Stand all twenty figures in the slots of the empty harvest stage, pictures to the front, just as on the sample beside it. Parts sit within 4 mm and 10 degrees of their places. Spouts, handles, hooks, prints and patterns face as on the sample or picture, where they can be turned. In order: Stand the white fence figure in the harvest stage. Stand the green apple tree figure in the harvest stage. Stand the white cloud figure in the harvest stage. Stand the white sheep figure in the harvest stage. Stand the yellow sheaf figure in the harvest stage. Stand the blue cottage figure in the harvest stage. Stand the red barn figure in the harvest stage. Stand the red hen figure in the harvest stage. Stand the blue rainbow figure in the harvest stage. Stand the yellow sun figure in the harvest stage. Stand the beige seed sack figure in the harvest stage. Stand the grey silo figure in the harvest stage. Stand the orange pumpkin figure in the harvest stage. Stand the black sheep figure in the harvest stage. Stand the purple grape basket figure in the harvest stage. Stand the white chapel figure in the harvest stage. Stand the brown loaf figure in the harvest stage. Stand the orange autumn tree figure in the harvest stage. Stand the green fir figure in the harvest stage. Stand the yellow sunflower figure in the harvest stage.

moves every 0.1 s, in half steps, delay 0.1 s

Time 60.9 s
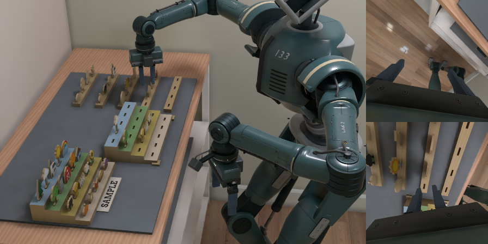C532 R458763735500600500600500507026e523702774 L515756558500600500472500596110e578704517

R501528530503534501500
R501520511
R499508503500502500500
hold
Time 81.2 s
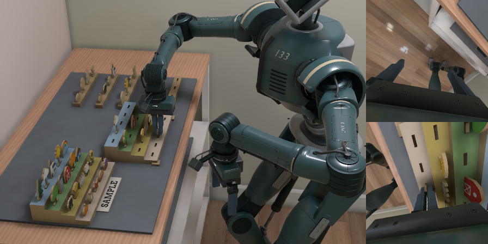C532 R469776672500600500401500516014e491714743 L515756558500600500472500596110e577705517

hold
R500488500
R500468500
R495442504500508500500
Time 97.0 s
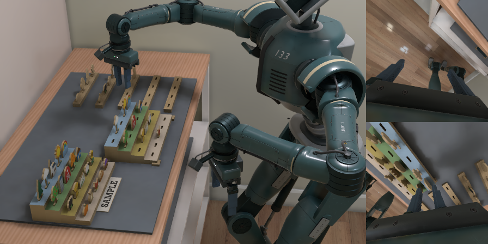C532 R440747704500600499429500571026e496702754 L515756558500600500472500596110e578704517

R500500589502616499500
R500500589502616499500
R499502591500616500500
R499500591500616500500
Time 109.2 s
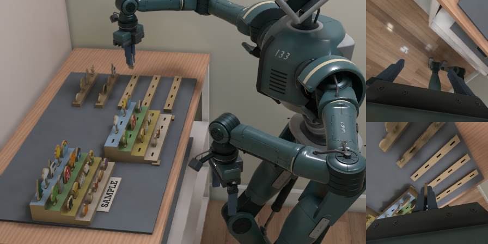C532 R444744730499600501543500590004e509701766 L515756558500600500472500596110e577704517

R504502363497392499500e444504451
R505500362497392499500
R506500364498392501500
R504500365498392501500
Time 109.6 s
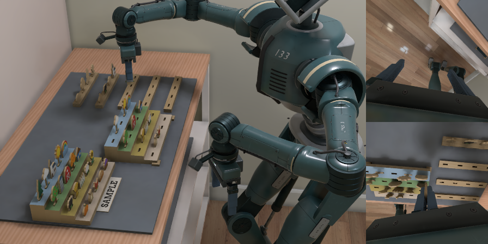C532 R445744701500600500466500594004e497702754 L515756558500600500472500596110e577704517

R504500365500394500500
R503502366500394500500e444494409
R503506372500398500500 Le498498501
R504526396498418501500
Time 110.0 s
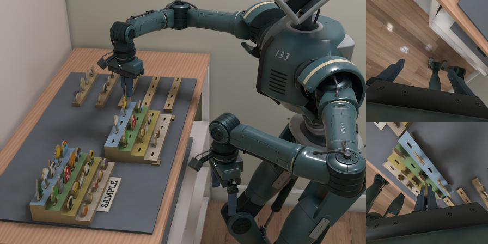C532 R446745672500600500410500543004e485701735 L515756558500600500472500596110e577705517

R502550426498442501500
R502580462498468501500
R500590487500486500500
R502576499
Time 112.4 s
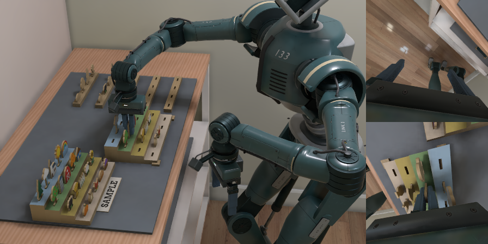C532 R446769662500600500401500515015e483712727 L515756558500600500472500596110e578704517

hold
R500494500
R500482500
R500460500
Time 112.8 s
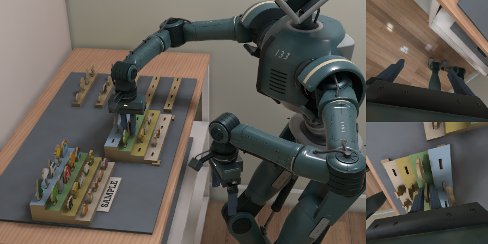C532 R446768662500600500401500515015e483712727 L515756558500600500472500596110e578704517

R500436500
R500420500
R500416500
R500428500
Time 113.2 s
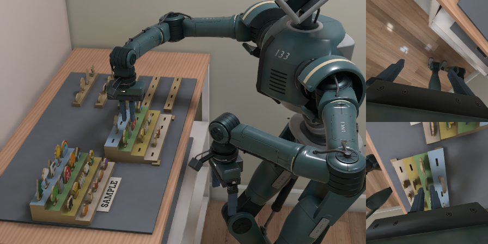C532 R446752662500600500401500515015e482705728 L515756558500600500472500596110e578704517

R499450498
R499474498
R500490500
hold
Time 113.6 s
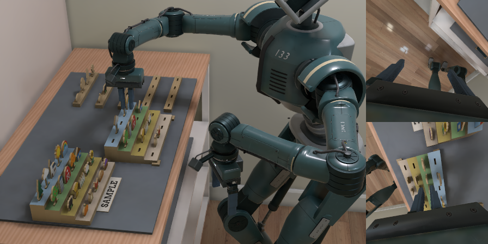C532 R446745662500600500401500515015e482703727 L515756558500600500472500596110e578704517

hold
hold
B499498502
B497494509
B494487520
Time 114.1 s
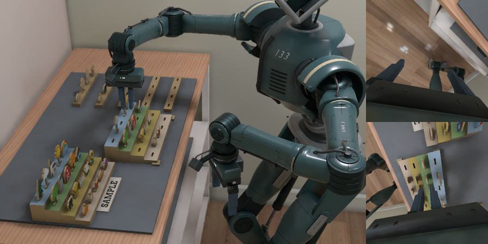C532 R446745661500600500401500514015e481703727 L516756559500600500471500596110e579704518

B492480530
B489474539
B488470546
B486466551
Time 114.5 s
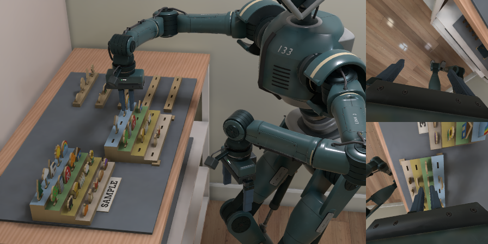C532 R447745657500600500400500504015e475703726 L528756563500600500460500592110e595704530

B486464553
B486464554
B486466553
B487468549
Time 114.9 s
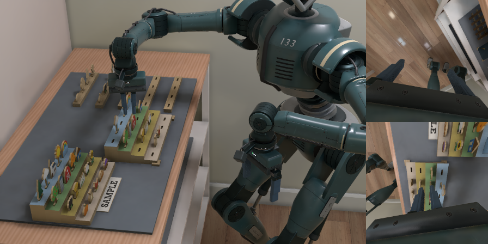C532 R449745652500600500401500488015e466703724 L544756572500600500446500584110e615704549

B488471543
B491476535
B493483527
B496490517
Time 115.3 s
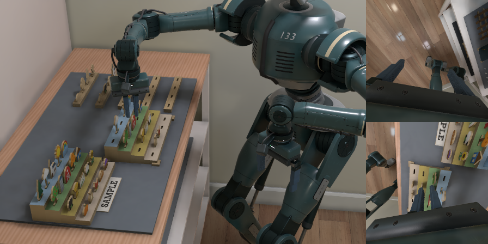C532 R451745649500600500403500477015e459703722 L554756579500600500438500578110e627704564

hold
hold
R498500501500502500500 B500500500
R494500512500514500500
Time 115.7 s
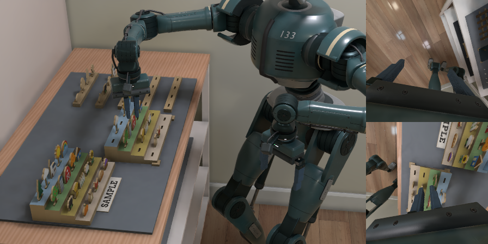C532 R451745648500600500403500476015e459703722 L555756579500600500437500577110e628704566

R489500528500532500511
R478500551500562500500
R465500572500590500500
R459500586500606500500
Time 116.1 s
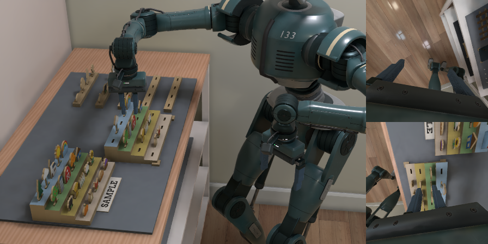C532 R447745658500600500402500518026e458703731 L555756579500600500436500577110e628704566

R458500593502612499500e506498579
R458500593502616499500e510492577
R458500593500616500500
R456500594500616500500
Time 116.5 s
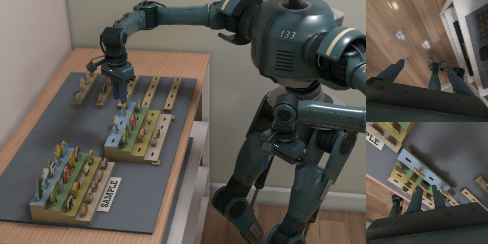C532 R436745680500600500457500590026e461703748 L555756580500600500436500577110e628704566

R456500594500616500500
R457500591502616499500
R457500591502616499500
R455502592503616501500
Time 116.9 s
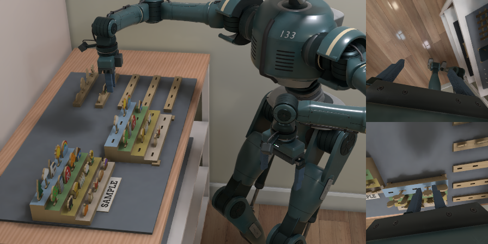C532 R428745697501600500530500596026e465703762 L555756580500600500436500577110e628704566

R456508594503616501500e523492549
R458528593501616502500e528496549
R457552591500614500500e524500542
R460580588500608500500
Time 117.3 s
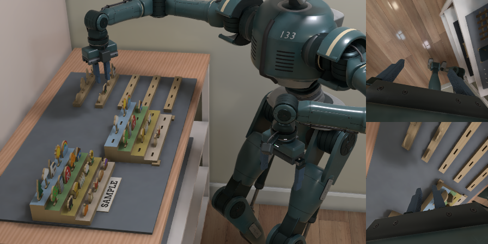C532 R419751717500600500591500541026e470702771 L555756580500600500436500577110e628704566

R464590579501598502500
R476574556501570502500
R485548534501542502500
R493524514500520500500
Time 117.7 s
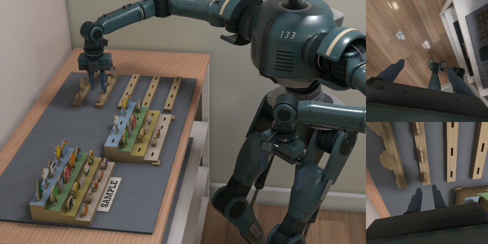C532 R414766729500600500599500488026e473704775 L555756580500600500436500577110e628704566

hold
hold
R499500498
hold
R500500500
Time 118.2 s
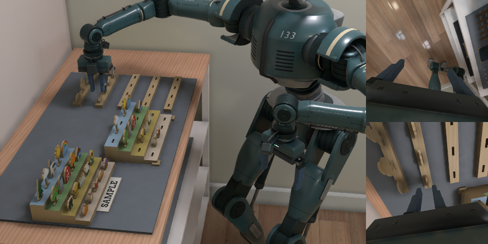C532 R413768730500600500599500485026e473705775 L555756580500600500436500577110e628704566

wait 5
R502500499
hold
hold
hold
R503510505
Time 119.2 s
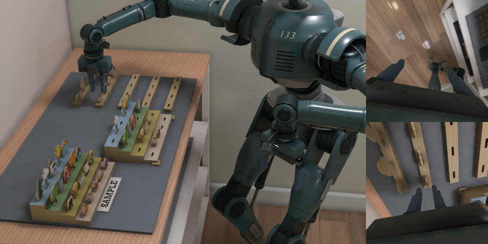C532 R413768730500600500599500485026e473705775 L555756580500600500436500577110e628704566

R504522509
R506536508
R503540505501500502489
R501532502
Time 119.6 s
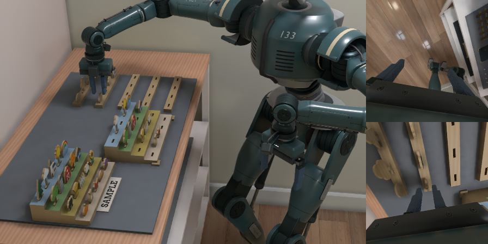C532 R414773731500600500599500485026e474706776 L555756580500600500436500577110e628704566

R500518500500500500477
R500508500
hold
hold
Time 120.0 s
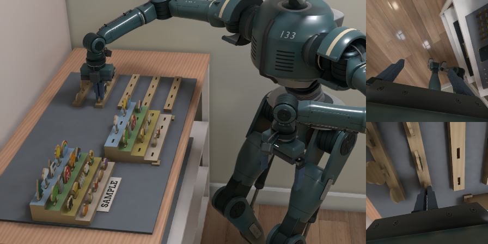C532 R414776731500600500599500485004e473706775 L555756580500600500436500577110e628704566

R500498500
R502480499500498500500
R504456494500494500500
R513422476500476500500
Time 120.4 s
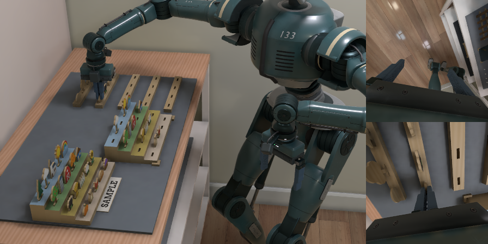C532 R414774731500600500599500486004e474705776 L555756580500600500436500577110e628704566

R525400455500454500500
R543390427499426498500
R556396405499402498500
R562422393500388500500e471492458
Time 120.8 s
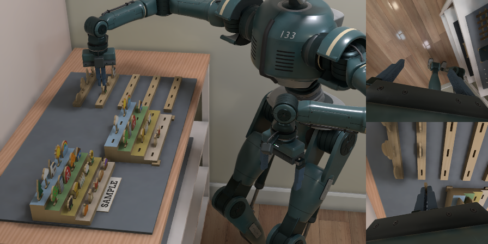C532 R421753720500600500596500528004e472703774 L555756580500600500436500577110e628704566

R565454389500386500500e467490449
R564480388499386498500
R564494388499384498500
R567500389499384498500
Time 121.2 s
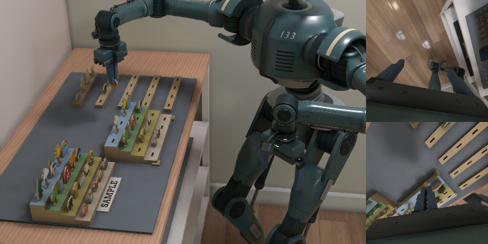C532 R435744696500600500543500590004e465702762 L555756580500600500436500577110e628704566

R565502389500384500500
R565502389500386500500
R565504389499386498500
R565512389499384498500e485504403
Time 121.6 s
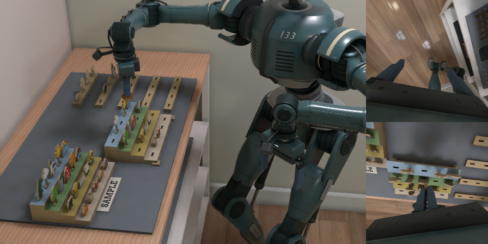C532 R449744673500600500461500592004e459704743 L555756580500600500436500577110e628704566

R564528392499386498500e492508404
R559558401498396501500e499520410
R549586417498412501500e505532422
R533598444500440500500
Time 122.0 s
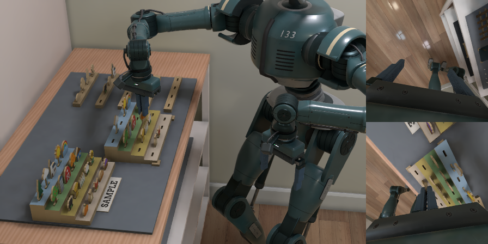C532 R462753651500600500407500537004e459708723 L555756580500600500436500577110e628704566

R517596470500468500500
R506576490497486499500
R500550500
R498524501
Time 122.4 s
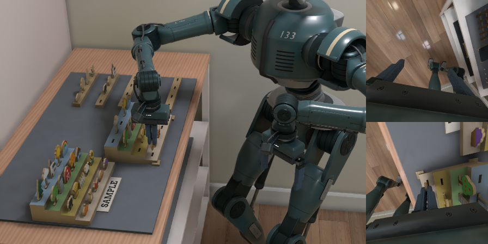C532 R465771645500600500401500514004e460715720 L555756580500600500436500577110e628704566

hold
hold
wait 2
R497502504
R495502504
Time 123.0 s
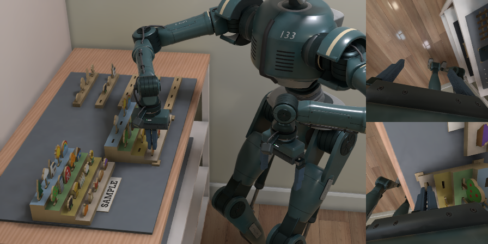C532 R465772645500600500401500515004e460716720 L555756580500600500436500577110e628704566

R497504504
R498504501
R500508500
R500510500
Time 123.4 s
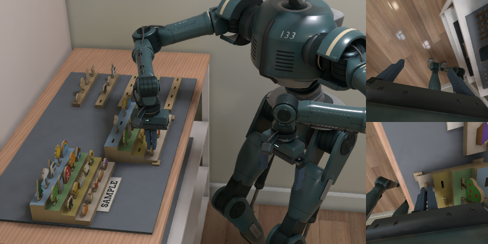C532 R464773645500600500401500515004e461716721 L555756580500600500436500577110e628704566

R500514500
R500514500
hold
R500504500
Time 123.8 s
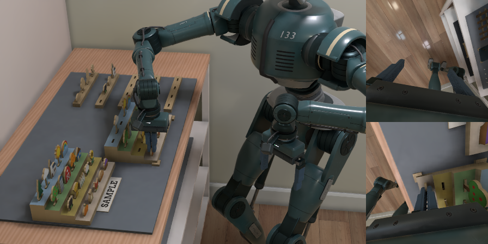C532 R465776645500600500401500515004e461717721 L555756580500600500436500577110e628704566

hold
hold
R500502500500500500511
hold
R500500500
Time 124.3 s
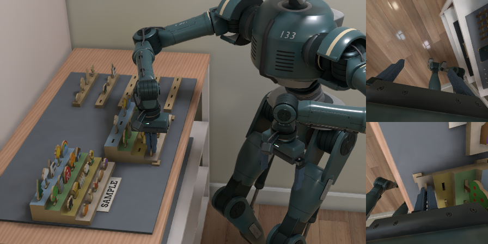C532 R465776645500600500401500515012e461717721 L555756580500600500436500577110e628704566

hold
R500488500
R500468500
R495438509
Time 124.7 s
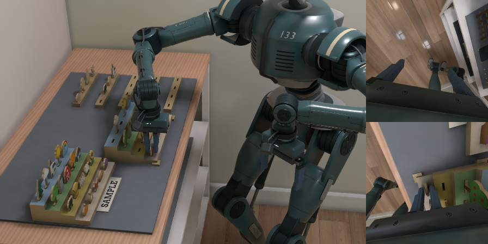C532 R465774645500600500401500515015e461716721 L555756580500600500436500577110e628704566

R489410523
R477398549500500500511
R461406581e492454577
R450432605e499462600
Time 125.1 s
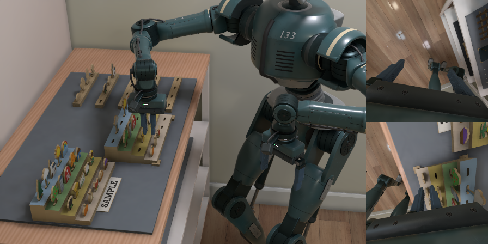C532 R461756653500600500401500515019e459708731 L555756580500600500436500577110e628704566

R445466617e509474613
R443490622e519488610
R441498623
R442502625
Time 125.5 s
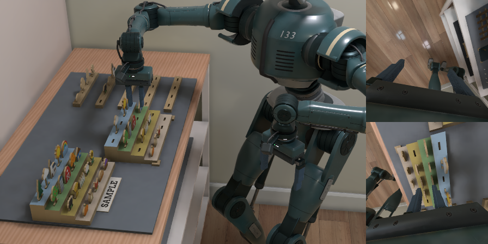C532 R449749678500600500401500515026e462704755 L555756580500600500436500577110e628704566

R443502622
R443500622
R443500622
R442500625
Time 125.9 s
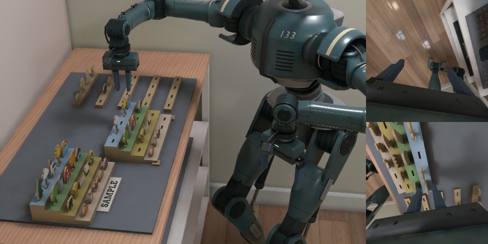C532 R436749707500600499401500515026e472702773 L555756580500600500436500577110e628704566

R441500623
R443512622
R443534622
R448558609
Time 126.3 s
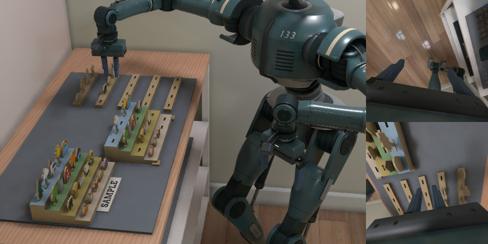C532 R425751730500600499401501515026e480700783 L555756580500600500436500577110e628704566

R458580589
R473582559
R488562530
R495536509
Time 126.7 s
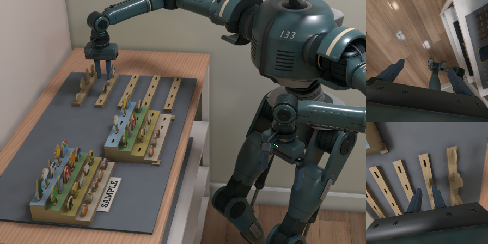C532 R417766747501600500401501515026e481701785 L555756580500600500436500577110e628704566

hold
R499504498
hold
hold
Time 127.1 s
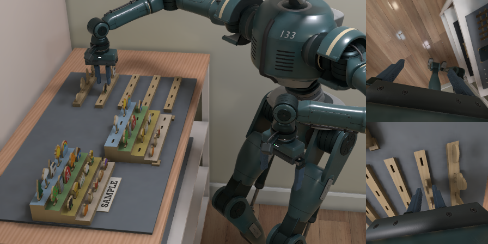C532 R417770747500600500401500515026e481701784 L555756580500600500436500577110e628704566

hold
R502522499
R503542501500502500489
R503538501
R500520500500500500474
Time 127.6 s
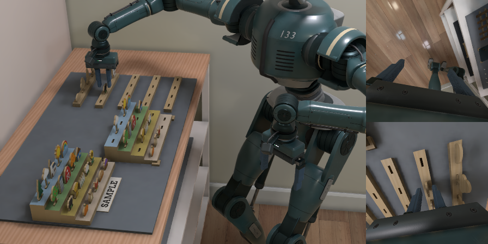C532 R417775748500600500401500516026e480702784 L555756580500600500436500577110e628704566

hold
hold
R500500500
hold
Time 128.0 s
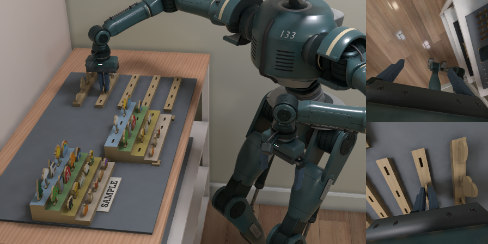C532 R417777748500600500401500515005e480703784 L555756580500600500436500577110e628704566

hold
R500496500
R502480499
R504454494
R511422472
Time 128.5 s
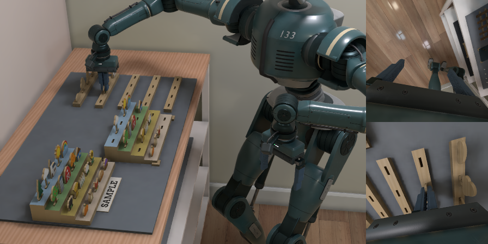C532 R417774747500600500401500515004e481702784 L555756580500600500436500577110e628704566

R517400448
R530392415
R541396390
R545422377e462498456 Le499500498
